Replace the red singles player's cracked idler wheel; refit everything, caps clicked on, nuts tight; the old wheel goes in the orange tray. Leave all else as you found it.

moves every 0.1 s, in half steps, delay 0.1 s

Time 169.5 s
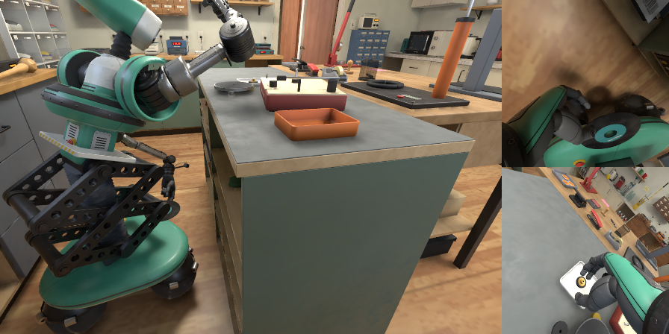C528 R481513548500600500583500556035t515522624i524572625m506572625r490540566l479539559e490504463 L390699532504526403501403474035t515478624i524428625m506428626r490460566l478461559e334606539

L501500473
L501500473
L501500477
L502498482
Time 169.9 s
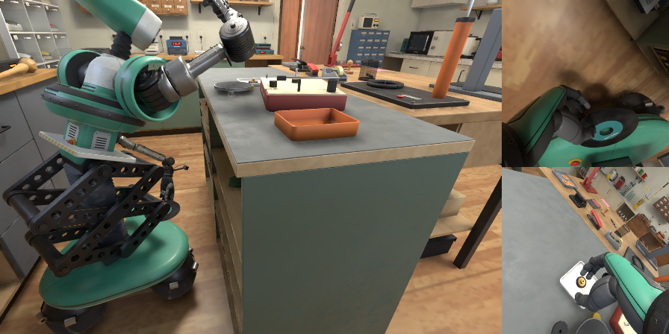C528 R481513548500600500583500556035t515522624i524572625m506572625r490540566l479539559e490504463 L390699526504526403501403474035t515478624i524428625m506428626r490460566l478461559e331607536

hold
L499500496
hold
hold
Lt500498500i500502500m500504500
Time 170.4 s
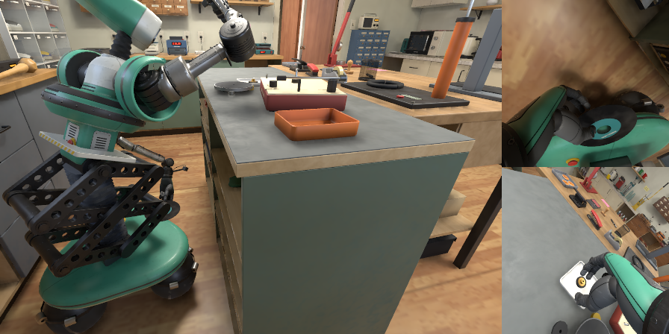C528 R481513548500600500583500556035t515522624i524572625m506572625r490540566l479539559e490504463 L390699524504526403501403474035t515478624i524428625m506428626r490460566l478461559e331607536

Lt500495500i500505500m500506500
Lm500506500
Lt500496500i500505500m500506499
Lt500496500i500505500m500506499
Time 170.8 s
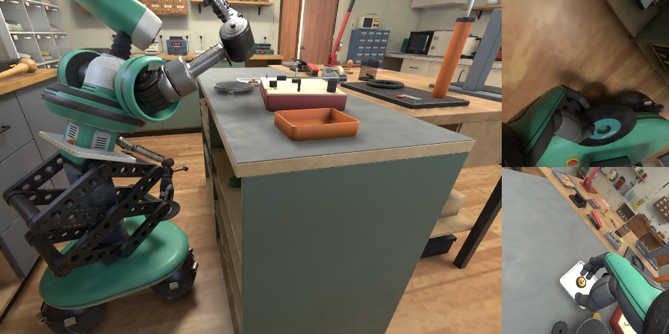C528 R481513548500600500583500556035t515522624i524572625m506572625r490540566l479539559e490504463 L390699524504526403501403475026t515474624i524432625m506434626r490460566l478461559e331607536

Lt500496500i500505500m500505500
L500498500t500496500i500505500m500504500
Lt499496500i500505500m500504500
Lt499496500i500505500m500505500
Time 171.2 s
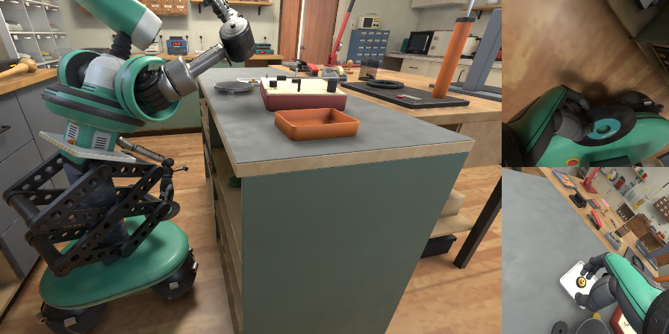C528 R481513548500600500583500556035t515522624i524572625m506572625r490540566l479539559e490504463 L391699524504526403501403474015t516469624i524439625m506440625r490460566l478461559e331607536

Lt500495500i500505500m500505500
Lt500495500i500505500m500505500
Lt500495500i500505500m500505500
Lt500495500i500505500m500504500
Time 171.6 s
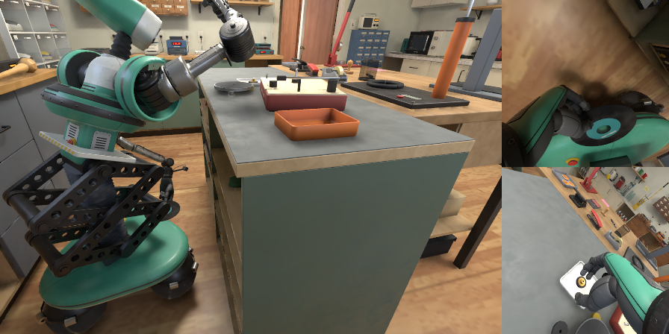C528 R481513548500600500583500556035t515522624i524572625m506572625r490540566l479539559e490504463 L390699524504526403501403475003t515464624i524445626m506446625r490460566l478461559e331607536

Lt500495500i500504500m500501500
Lt500495498i499502499m500502498
Lt501488495i498505497m500506496r500500498l501500498
Lt502481491i497509495m499510494r500500497
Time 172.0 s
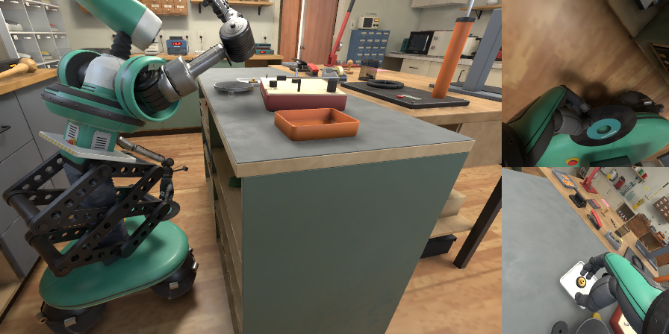C528 R481513548500600500583500556035t515522624i524572625m506572625r490540566l479539559e490504463 L390699524504525403501403475000t515461624i524447625m506447625r490460566l479461559e331607536

Lt502480492i497510496m499510495l501500497
Lm499510495r500500497
Lr500500497l501500498
Ll500500498
Lr500500497l500500498
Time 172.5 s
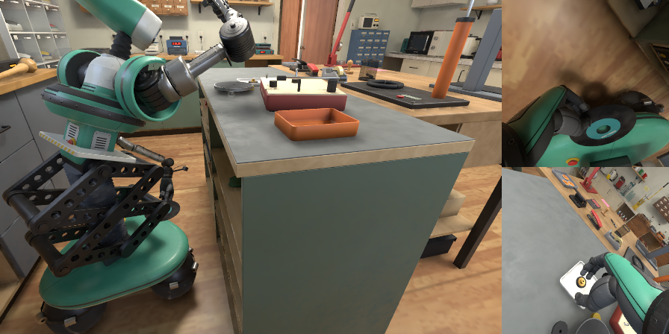C528 R481513548500600500583500556035t515522624i524572625m506572625r490540566l479539559e490504463 L390699524504525403501403475000t515460624i523448625m506448625r490460561l479461556e331607536

hold
Lr500499497l500499498
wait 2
L500490500r500499498l500499498
L501478497
L501474497
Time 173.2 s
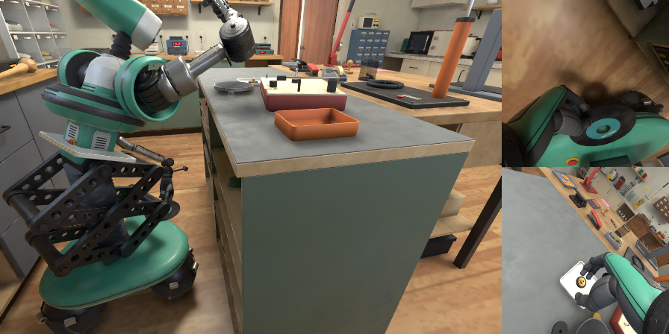C528 R481513548500600500583500556035t515522624i524572625m506572625r490540566l479539559e490504463 L391698524504525403501403475000t515460624i523448625m506448625r490459557l478459552e330607536

L498474497m499510495r499498499
L499474496
L501474497
L501476497
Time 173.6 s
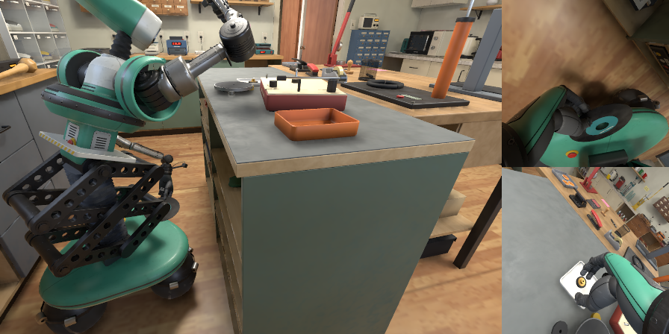C528 R481513548500600500583500556035t515522624i524572625m506572625r490540566l479539559e490504463 L391692523504526403501403474000t515460624i523448625m506448625r490457556l478459551e324605536

L499480498
L499488498
hold
hold
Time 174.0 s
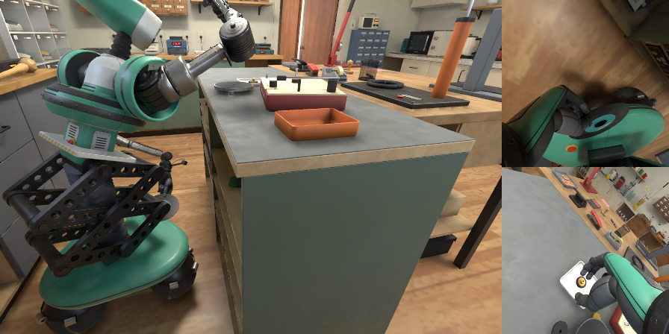C528 R481513548500600500583500556035t515522624i524572625m506572625r490540566l479539559e490504463 L390689523504526403501403474000t515460624i523448625m506449625r490457556l478459551e323605536

hold
hold
L500488500
L500476500
L500472500e483490511
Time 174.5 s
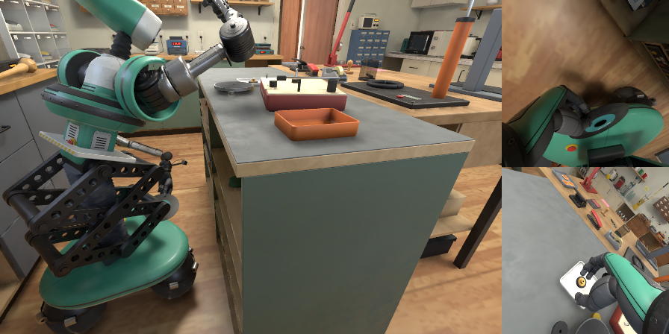C528 R481513548500600500583500556035t515522624i524572625m506572625r490540566l479539559e490504463 L391688523504526403501403474000t515460624i523448625m506449625r490457556l478459551e322605536

L500472500
L500474500
L498478501
L500486500
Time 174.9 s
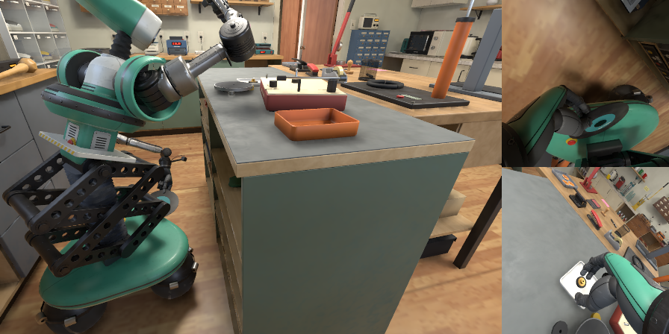C528 R481513548500600500583500556035t515522624i524572625m506572625r490540566l479539559e490504463 L390683523504526403501403474000t515460624i523448625m506449625r490457556l478459551e319603538

hold
hold
hold
hold
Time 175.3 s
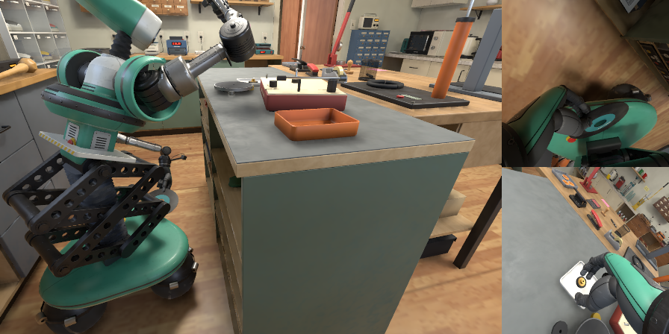C528 R481513548500600500583500556035t515522624i524572625m506572625r490540566l479539559e490504463 L390681523504526403501403474000t515460624i523448625m506449625r490457556l478459551e318603538

L499496513
L499492527
L499488542
L498484550t502481492i499508496m499508496
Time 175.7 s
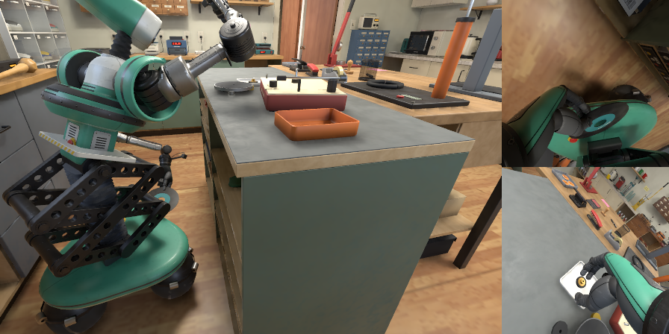C528 R481513548500600500583500556035t515522624i524572625m506572625r490540566l479539559e490504463 L390680527504526403501403474000t515460624i523448625m506449625r490457556l478459551e318602539

L496478558
L495470564503498501500
L493456565506494501500
L491442564508490502500
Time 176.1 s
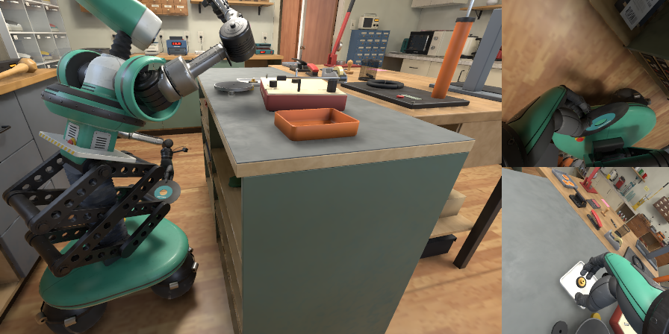C528 R481513548500600500583500556035t515522624i524572625m506572625r490540566l479539559e490504463 L390675539505527404501404473000t515460624i524448625m505449625r490457556l478459551e319600544

L490430560512486499500
L488424557513486501500
L487422552513486501500
L487424552514484503500
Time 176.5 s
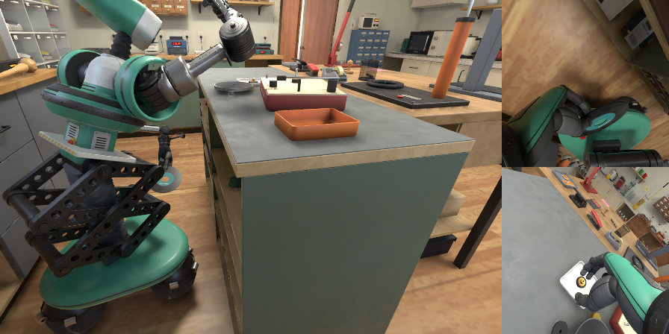C528 R481513548500600500583500556035t515522624i524572625m506572625r490540566l479539559e490504463 L388661552513536408505407465000t515460624i524448625m505449625r490457556l478459551e312595548

L489422551512484504500
L491420550509484503500
L493418543506484501500
L496416537503482501500
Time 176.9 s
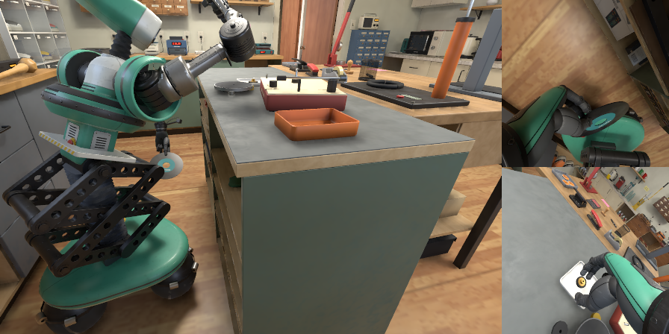C528 R481513548500600500583500556035t515522624i524572625m506572625r490540566l479539559e490504462 L386645563523544413512410457000t515460624i524448625m505449625r490457556l478459551e304587552

L500412532500482500500
L502412528499482498500e482468517
L504416524496482498500
L504424519496482498500
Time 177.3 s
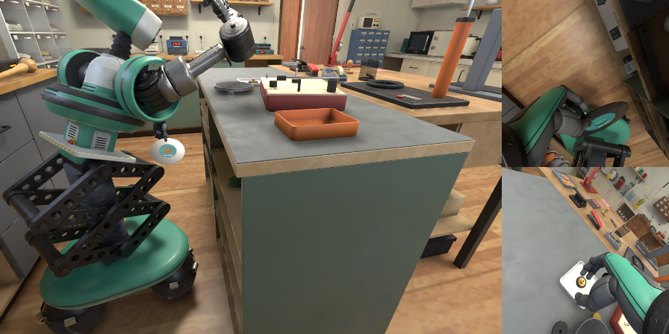C528 R481514548500600500583500556035t515522624i524572625m506572625r490540566l479539559e490504463 L386627569535545418517411459000t515460624i524448625m505449625r490457556l478459551e300581555

L503436515496486498500
L501448512496490498500
L503466508497494499500t501480491i498507497
L502480506497496499500
